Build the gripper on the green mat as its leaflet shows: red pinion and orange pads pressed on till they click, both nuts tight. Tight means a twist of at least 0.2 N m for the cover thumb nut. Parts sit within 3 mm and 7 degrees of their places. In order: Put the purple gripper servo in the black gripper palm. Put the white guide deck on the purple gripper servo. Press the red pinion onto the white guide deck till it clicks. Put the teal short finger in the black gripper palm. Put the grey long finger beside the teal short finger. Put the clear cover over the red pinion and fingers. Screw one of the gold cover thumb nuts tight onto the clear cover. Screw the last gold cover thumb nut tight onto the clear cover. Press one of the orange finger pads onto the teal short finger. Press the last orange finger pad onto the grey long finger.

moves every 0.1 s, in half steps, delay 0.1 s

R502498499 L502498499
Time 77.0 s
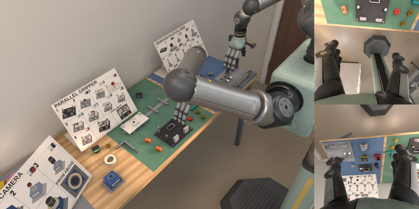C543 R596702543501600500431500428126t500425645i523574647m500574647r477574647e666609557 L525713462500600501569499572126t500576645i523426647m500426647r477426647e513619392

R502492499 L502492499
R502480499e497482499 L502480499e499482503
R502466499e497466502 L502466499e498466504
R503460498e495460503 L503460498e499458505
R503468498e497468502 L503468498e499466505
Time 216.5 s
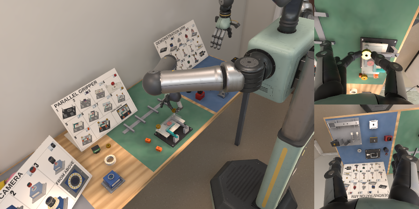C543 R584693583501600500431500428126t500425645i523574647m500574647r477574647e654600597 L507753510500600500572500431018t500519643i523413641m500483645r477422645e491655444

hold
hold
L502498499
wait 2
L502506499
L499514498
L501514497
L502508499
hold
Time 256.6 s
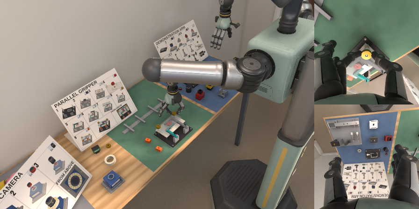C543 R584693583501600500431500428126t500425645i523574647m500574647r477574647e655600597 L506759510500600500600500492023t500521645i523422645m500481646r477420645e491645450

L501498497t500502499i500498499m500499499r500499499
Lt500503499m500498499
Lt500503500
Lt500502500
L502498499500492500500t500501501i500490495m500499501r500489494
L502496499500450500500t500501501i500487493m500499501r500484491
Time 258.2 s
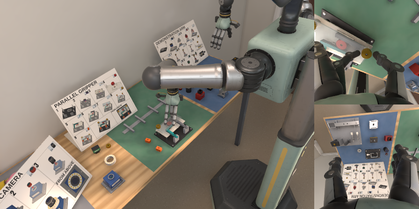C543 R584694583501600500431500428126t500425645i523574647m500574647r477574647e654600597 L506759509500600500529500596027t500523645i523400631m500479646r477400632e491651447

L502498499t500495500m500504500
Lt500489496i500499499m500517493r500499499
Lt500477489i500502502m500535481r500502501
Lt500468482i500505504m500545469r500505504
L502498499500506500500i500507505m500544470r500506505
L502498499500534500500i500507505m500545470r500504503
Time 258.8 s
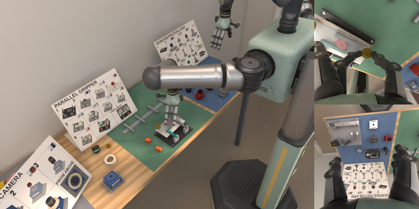C543 R584694583501600500431500428126t500425645i523574647m500574647r477574647e654600597 L507759509500600500530500595018t500518644i523403634m500483646r477406636e491651447

L502496499500566500500t500469483i500507505r500503502
L502496499502582499500i500507504r500503502
L502496499502576499500i500507504r500503502
L502496499500548500500
Li500506503r500502501
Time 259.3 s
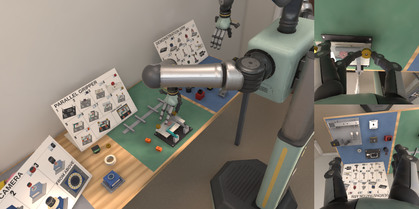C543 R584693583501600500431500428126t500425645i523574647m500574647r477574647e654600597 L507759508501600499578500563017t500518644i523414641m500483645r477411640e491649448

hold
Li500505503r500502501
Lt500477489i500503501m500536480
Lt500492497i500499500m500514495r500500501
Lt500501500i500497498m500501500r500499500
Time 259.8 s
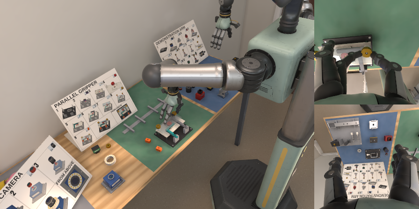C543 R584693583501600500431500428126t500425645i523574647m500574647r477574647e654600597 L507759508500600499580500560017t500518644i523421645m500483646r477413641e491649448

Lm500500499
Lm500500499
Lt500500499
Lt500502500m500499500
Lt500504500m500498500
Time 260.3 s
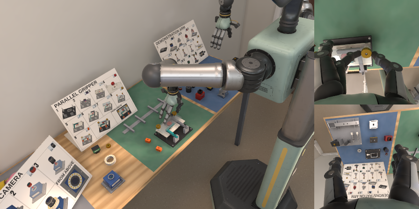C543 R584694583501600500431500428126t500425645i523574647m500574647r477574647e654600597 L507759509500600499580500560023t500520644i523417643m500480646r477412641e491649448

hold
Lt500502500
L502500499500492500500i500499500r500499499
L502500499500452500500t500501500i500491495m500499500r500495497e500504500
L501498497501416502500i500487492r500494496
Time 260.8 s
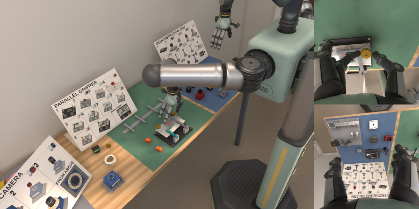C543 R584693583501600500431500428126t500425645i523574647m500574647r477574647e655601597 L507759509500600499575500566028t500524644i523416642m500478646r477412641e491649448

L501496497501438502500t500502500i500487491m500499500r500492494
L500498500500478500500t500500501i500487490m500500501r500488490
L502500499t500496501m500504501r500491492
Lt500492500i500495496
Lt500495500m500505500
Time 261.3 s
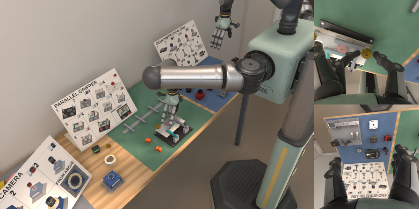C543 R584693583501600500431500428126t500425645i523574647m500574647r477574647e655601596 L506759509500600500547500588027t500523645i523398630m500479647r477402633e491651447

Lt500495500m500506500
Lt500489496i500502502m500519493r500497497
Lt500477489i500505504m500536480r500500499
Lt500470483i500508506m500544470r500503503
Lt500472485i500506505m500541474r500505503
Lt500471485i500506505m500542474r500504503
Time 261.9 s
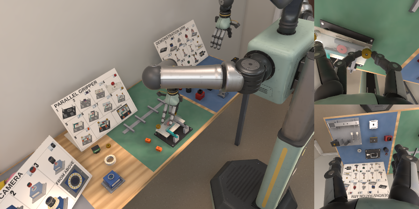C543 R584694583501600500431500428126t500425645i523574647m500574647r477574647e655601596 L506759509500600500547500588019t500519644i523403634m500482646r477405636e491651447

Li500507505r500505504
Lm500543473r500507504
Li500505503r500503502
L502498499500506500500i500506503
L502498499500538500500i500506503
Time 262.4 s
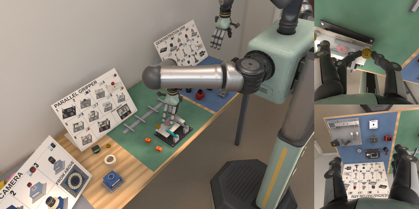C543 R584693583501600500431500428126t500425645i523574647m500574647r477574647e655601596 L506759509500600500548500588018t500518644i523412640m500482646r477415642e491651447

L502496499500566500500i500506503
L502496499500548500500i500506503m500542474
L502498499502516499500
L502498499502504499500i500504502
hold
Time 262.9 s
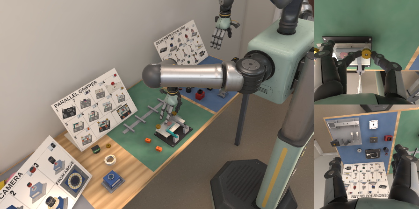C543 R584694583501600500431500428126t500425645i523574647m500574647r477574647e655601596 L506759509500600500574500567018t500518644i523420644m500482646r477414642e491650448

L502498499500506500500
L502498499500528500500e501490509
L502498499500548500500
L502498499500538500500
hold
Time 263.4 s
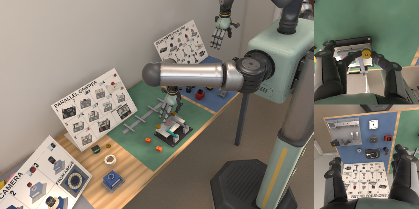C543 R584694583501600500431500428126t500425645i523574647m500574647r477574647e654601597 L506759509500600499587500550019t500518644i523422645m500482646r477414642e491648449

hold
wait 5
Lt500485494m500524490r500499499
Lt500500501m500501500r500499500
Lt500501500m500499500
L501500497r500499499
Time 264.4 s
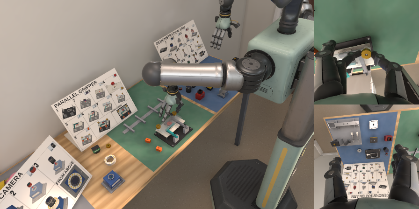C543 R584693583501600500431500428126t500425645i523574647m500574647r477574647e655601596 L506758509500600499588500548022t500520645i523422645m500480647r477414642e491648449

Lt500500499
Lt500501499i500498499m500500499r500498499
Lt500503500m500496500
Lt500504500m500495500
hold
Lt500501499m500496500
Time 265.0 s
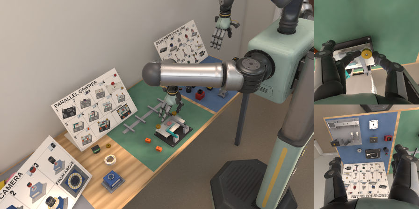C543 R584693583501600500431500428126t500425645i523574647m500574647r477574647e655601597 L506759509500600499588500547029t500524645i523420644m500478646r477412640e491648449

L501488497
L500470496t500499500
L492466475500492500500t500501501i500477485r500486489
L476482437500478500500t500495499i500479486m500510498r500487490
L462498409500468500500t500500501i500483487m500501500r500488490
